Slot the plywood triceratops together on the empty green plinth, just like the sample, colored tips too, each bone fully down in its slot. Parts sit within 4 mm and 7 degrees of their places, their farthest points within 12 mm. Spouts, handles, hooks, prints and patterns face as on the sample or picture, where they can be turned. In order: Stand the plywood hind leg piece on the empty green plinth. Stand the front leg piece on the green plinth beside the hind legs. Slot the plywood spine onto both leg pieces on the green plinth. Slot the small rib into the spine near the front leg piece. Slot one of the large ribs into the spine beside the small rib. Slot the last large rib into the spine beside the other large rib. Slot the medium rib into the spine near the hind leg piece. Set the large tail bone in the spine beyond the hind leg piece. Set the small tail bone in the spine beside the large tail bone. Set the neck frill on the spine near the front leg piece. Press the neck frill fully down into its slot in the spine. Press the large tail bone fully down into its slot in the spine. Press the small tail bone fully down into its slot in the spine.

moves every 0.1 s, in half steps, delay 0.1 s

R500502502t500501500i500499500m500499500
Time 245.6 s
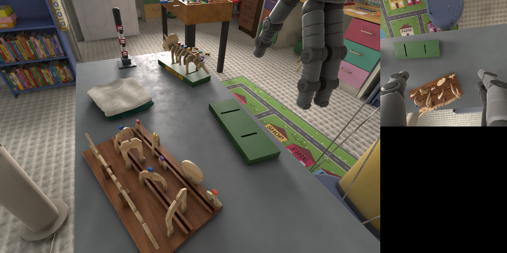C542 R546545341500600500522500402152t500408677i515590678m485590678e557430447

R493506497500496500500t500509500i500491500m500491500
R483512489498492500500t500512500i500488500m500488500
R474518483498488500500t500511499i500489499m500489499
R471520480498484500500t500508499i500490499m500490499
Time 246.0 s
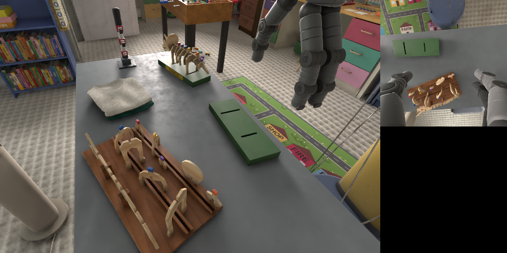C542 R543546339500600500527500404135t500420677i515578678m485578678e556431445

R471520480500484500500t500507500i500489500m500489500
R469520480500484500500t500506500i500488500m500488500
R469522482498484500500t500506500i500488500m500488500
R469522482498484500500t500507500i500488500m500488500e495508479
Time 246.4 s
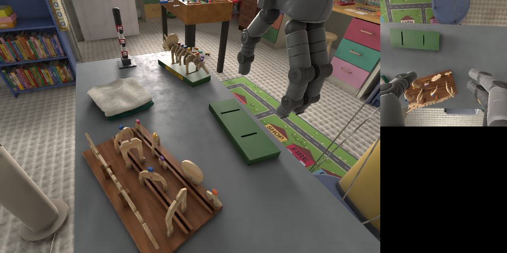C542 R536550334501600500538499408113t500428677i515564678m485564678e554434439

R469520480498486500500t500508500i500488500m500488500e497506476
R470520478498486500500t500508500i500488500m500488500e497506476
R471520480498484500500t500509500i500488500m500488500
R471520482498484500500t500509500i500488500m500488500
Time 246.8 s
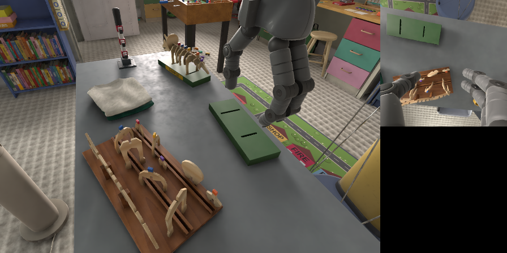C542 R530554330502600499548498412089t500438677i515550678m485550678e553436434

R471520482498484500500t500510500i500488500m500488500
R469522480498486500500t500510500i500488500m500488500
R471522480498486500500t500510500i500488500m500488500
R471522480498484500500t500512500i500488500m500488500
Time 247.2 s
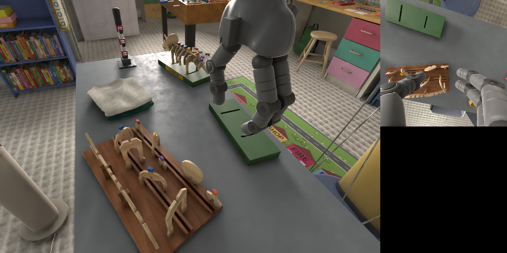C542 R524559325502600498558497418063t500450677i515536678m485536678e551439428

R471520482498484500500t500512500i500488500m500488500
R471520482498484500500t500512500i500494500m500494500
R471522482498486500500t500512500i500495500m500495500e499508469
R471522480498486500500t500512500i500496500m500496500
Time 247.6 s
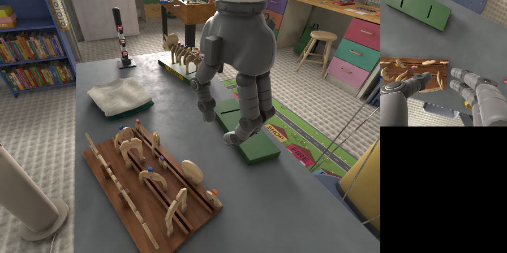C542 R518563321503600497567496425038t500465677i515525678m485525678e551441422

R471522480498486500500i500499500m500499500
R473522482498484500500t500506498i500493498m500493498
R471522482498484500500t500504500i500499500m500499500
R471522482498486500500t500506498i500496499m500496499
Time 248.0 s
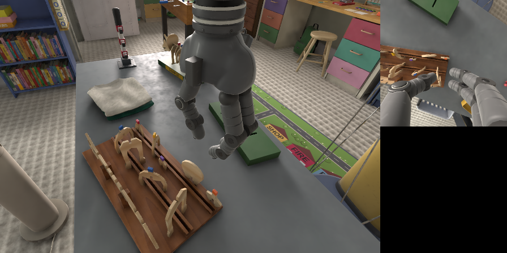C542 R512567316504600497574495433024t500474676i515520677m485520677e550445416

R469526480498484500500t500513496i500491497m500491497
R466530477498482500500t500502500i500499500m500499500
R461536474500480500500t500505499i500496499m500496499
R459542473500478500500t500494503i500506502m500506502
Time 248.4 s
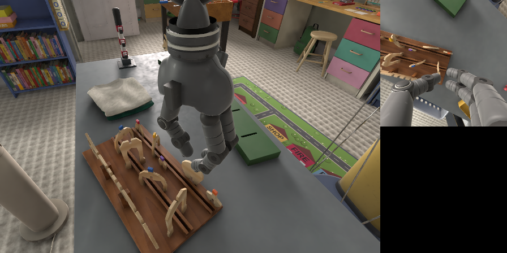C542 R504573311505600497582494443013t500481675i515517676m485517676e550450407

R466550475498480500500e502530444
R473556482498486500500
R484558491
R496554499
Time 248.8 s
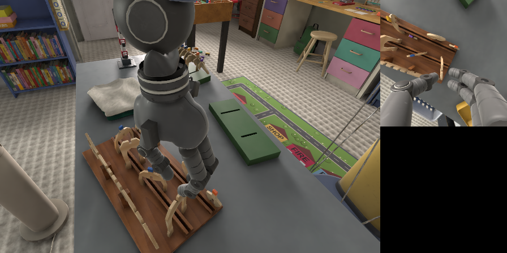C542 R498585306507600497588493453022t500477677i515521678m485521678e549458397

R500538502
hold
hold
hold
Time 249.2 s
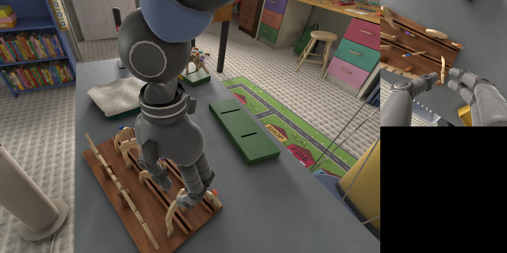C542 R498589306506600497588493452022t500477677i515521678m485521678e548461397

hold
R501500504500498500500
hold
hold
hold
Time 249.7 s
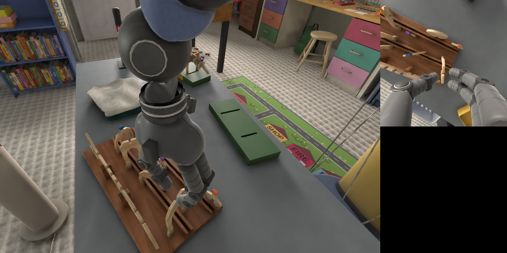C542 R498589306506600497588493453022t500477677i515521678m485521678e549461397

hold
hold
R503500503
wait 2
R500502502
R500512498
R501524496t500504500i500497500m500497500
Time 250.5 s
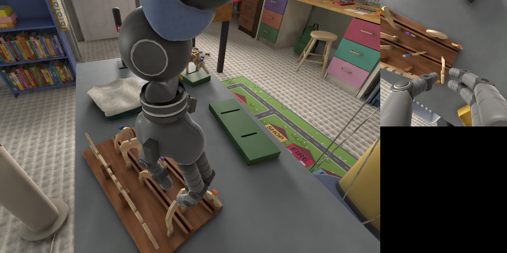C542 R498590306506600497588493453022t500477677i515521678m485521678e548461397

R501532496t500503499i500499500m500499500
R500534498t500507498i500495499m500495499
R500536500t500501500i500499500m500499500e494530491
R502536502t500505499i500496499m500496499e489540498
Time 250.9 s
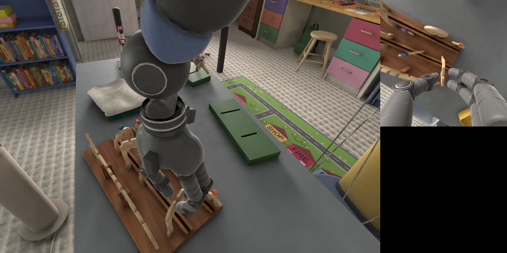C542 R498596305506600497588493453014t500482675i515519677m485519677e547466395

R502532502500500500500t500499501i500499501m500499501e491536498
R500524502t500503499i500497499m500497499e494524501
R502514502t500498501i500501501m500501501e499508496
Re500502498
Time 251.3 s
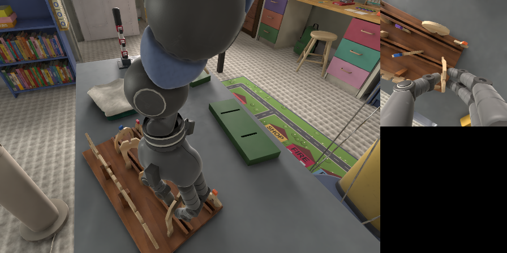C542 R498602305507600497588493453010t500483676i515516677m485516677e546472396

Ri500501501m500501501
hold
R500500502
Rt500505500i500495500m500495500
hold
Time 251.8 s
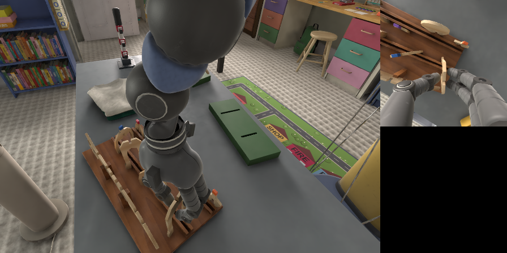C542 R498602305506600497588493453012t500482676i515517678m485517678e546472396

Rt500505500i500495500m500495500
Rt500505500i500494500m500494500
Rt500499500i500494500m500494500
Rt500502499i500498499m500498499
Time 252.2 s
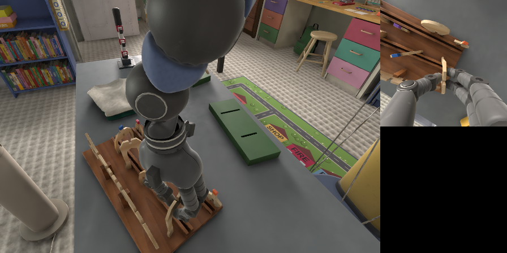C542 R498602305506600497588493453003t500486677i515511679m485511679e546472396

Rt500509496i500495497m500495497
Rt500515493i500493495m500492495
Rt500515493i500490495m500490495
hold
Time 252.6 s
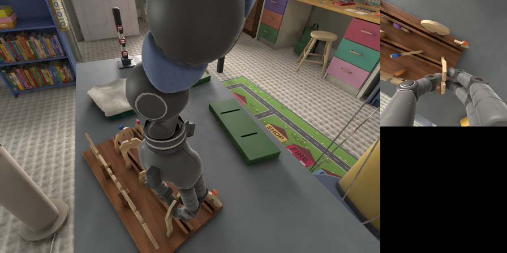C542 R498602305506600497588493453001t500488676i515511678m485511678e546472396

hold
R500480502t500519491i500485494m500485494
R503456505t500521490i500483493m500484493
R508428517500502500500m500483493
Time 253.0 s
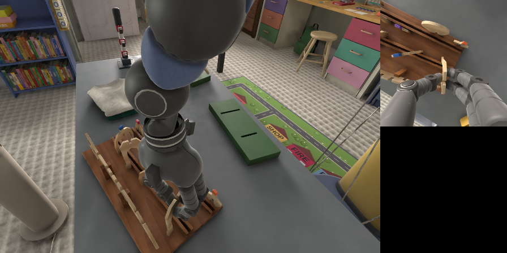C542 R498598305506600497588493453000t500488676i515511678m485511678e546469397

R516416535500506500500m500483492
R528420557498512500500i500483492
R539438579498516500500e496444606
R544460593498520498500e496456616
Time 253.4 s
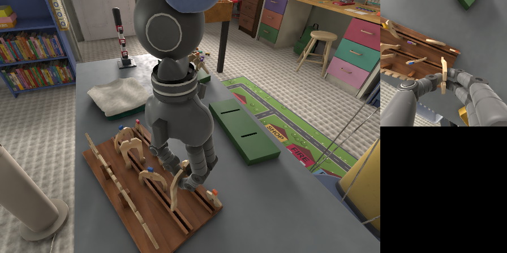C542 R503583316505600496584494447000t500488676i515511678m485511678e546457413

R547474598498520498500
R550490601500520498500
R548498602500522498500
R548506604498522498500e504496616
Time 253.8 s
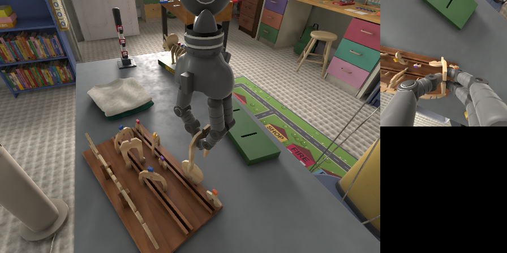C542 R513579336504600494575493435000t500488676i515511678m485511678e545453438

R548510604498522500500
R550510603498522500500
R550512601500520498500
R548512602500520498500e522502604
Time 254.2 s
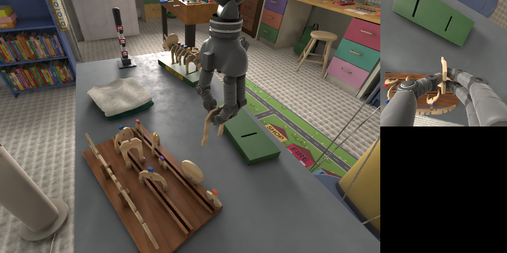C542 R523580357502600492564493424000t500488676i515511678m485511678e548454463

R548512600500522500500e526502603
R548512600498522500500e530506606
R549516599498520500500e532514605
R547518598500520500500e535514601
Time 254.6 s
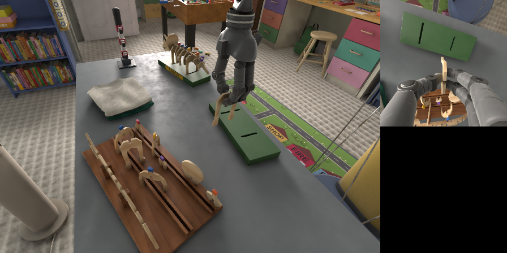C542 R532583378499600490552492415000t500488676i515511678m485511678e554456485

R546518594500520500500e538514594
R539518581500518500500e535514580
R532518569500514500500e530516567
R528522559500512500500e528516557
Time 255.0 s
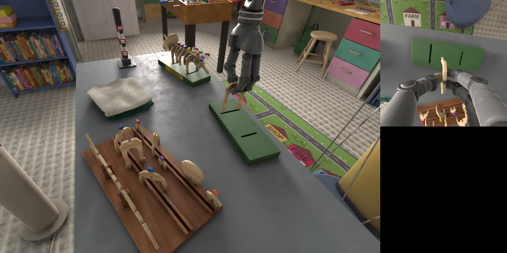C542 R541586396497599490541492409000t500488676i515511678m485511678e561459503

R527528555500512500500e526516550
R520534541502508500500e514518534
R512536524502504498500
R504526509
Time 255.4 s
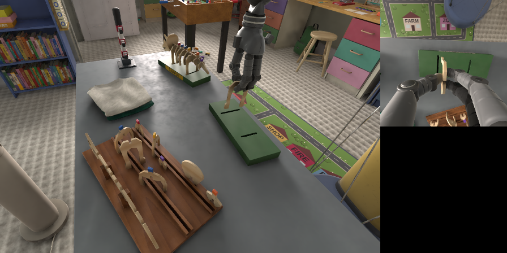C542 R545592404497599490535492407000t500488676i515511678m485511678e564464511

R500510502500502500500
hold
hold
R500502500
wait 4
R500504498
hold
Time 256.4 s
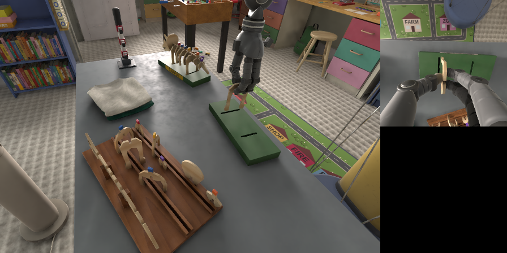C542 R545593405497599490534492406000t500488676i515511678m485511678e564464511

hold
hold
R495506503500498500500
R487510507
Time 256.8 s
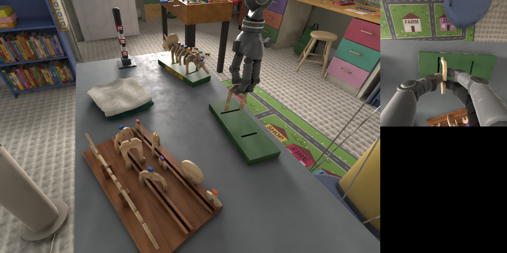C542 R544594405497599490535492406000t500488676i515511678m485511678e564465511

R486514509498498498500
R486512509
R491508506
hold
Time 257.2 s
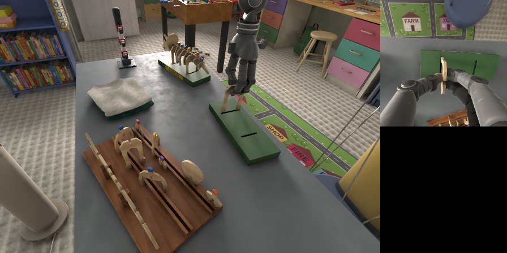C542 R542596406498599489535491407000t500488676i515511678m485511678e565467513

R500506500
R500510500
R502512500
R502508500
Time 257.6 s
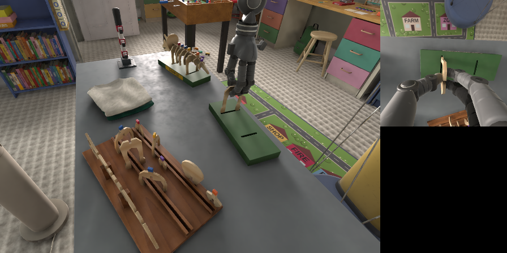C542 R542597406498599489535491407000t500488676i515511678m485511678e565467513

R504506501
R505506503
R505506503
R504508501
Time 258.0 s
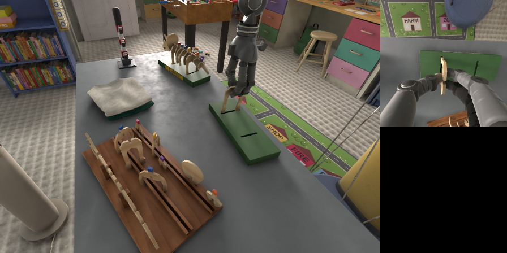C542 R542597407497599489535491407000t500488676i515511678m485511677e565468513

R504510501
R502510502
R502510502
R500510500502498498500
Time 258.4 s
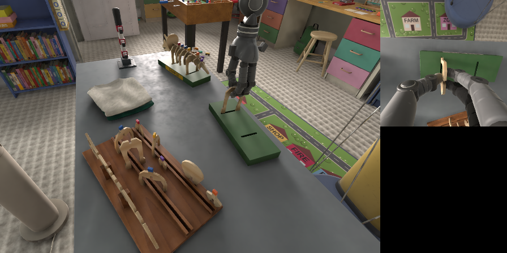C542 R543598407497599489535491407000t500488676i515511678m485510677e565468513

hold
R500512500501500496500
hold
hold
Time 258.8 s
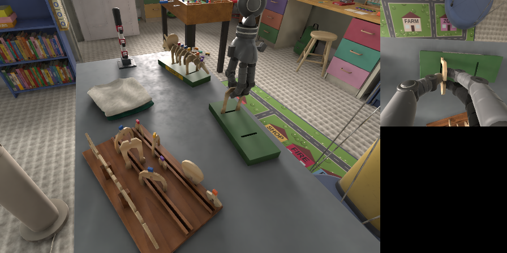C542 R543598407499599490536491407000t500488676i515511678m485510677e564468512

hold
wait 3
R498510500502500498500
R498510500503500495500
R498512498
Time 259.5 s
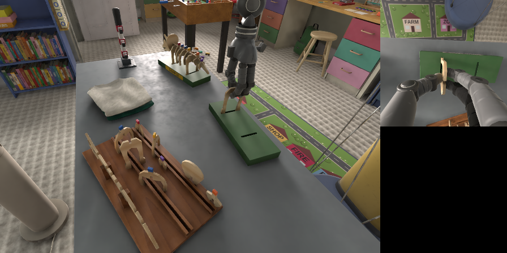C542 R542598407500600490536491407000t500488676i515511678m485510677e563468511

R498512498501500496500e493498489
R496512501501500496500e495494489
R496514501501500496500e493502489
R496514499501500496500e493502489
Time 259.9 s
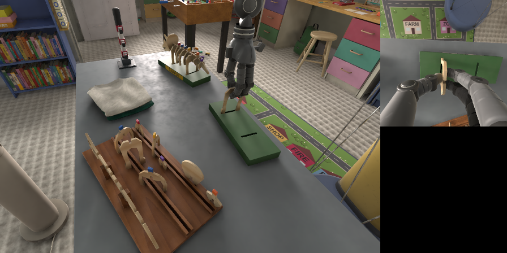C542 R542599406502600491536491407000t500488676i515511677m485510677e563467510

R496514499501500496500e493502487
R496516499503500495500e491504488
hold
hold
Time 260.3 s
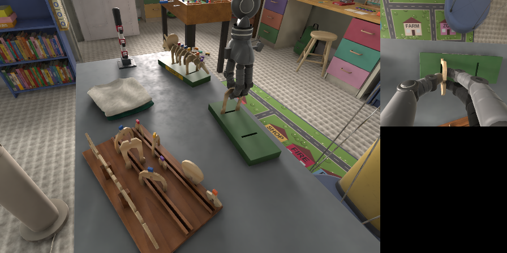C542 R542599406505600492536491407000t500488676i515511677m485511677e562467508

Ri500483492m500484494
hold
R498514500
hold
hold
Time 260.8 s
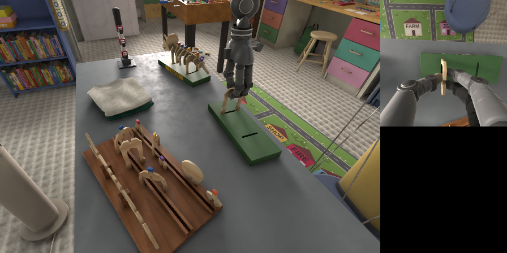C542 R541599406505600492535491407000t500489676i515511677m485511677e562467508

hold
R498512500501502496500
R498512500503502493500
R498512500503502493500
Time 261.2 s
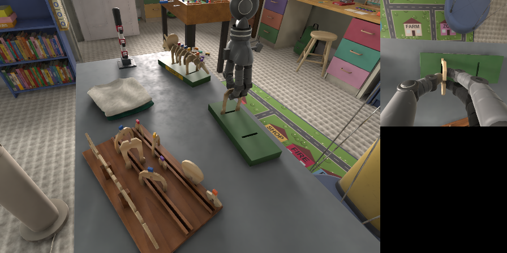C542 R541599406506600492535491407000t500489676i515511677m485511677e561467507

R498514500503502495500
R498518500503500495500
R500522500503500495500
R500526500
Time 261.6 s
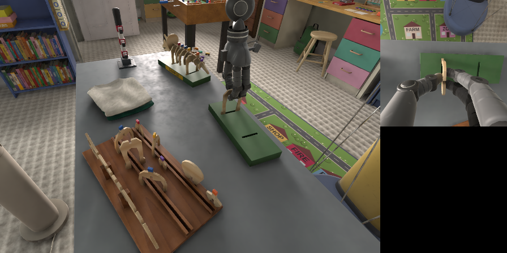C542 R541600406509599494534491406000t500489676i515511677m485511677e560468505

R500528502
hold
hold
hold
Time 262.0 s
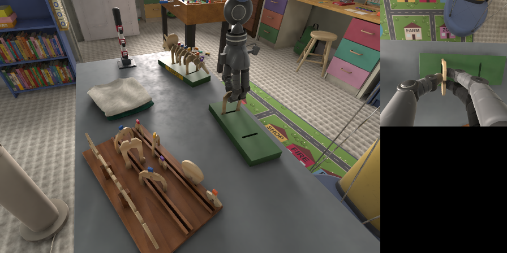C542 R541602406510599494534491406000t500489675i515510677m485511677e559469505

hold
hold
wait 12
R500522502502502500500
R500524502
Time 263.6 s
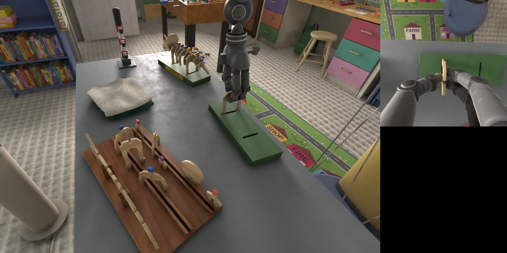C542 R541602406510599494534491406000t500489675i515510677m485511677e559469504

R500526502504502501500
R499528504
R499526504502502500500
hold
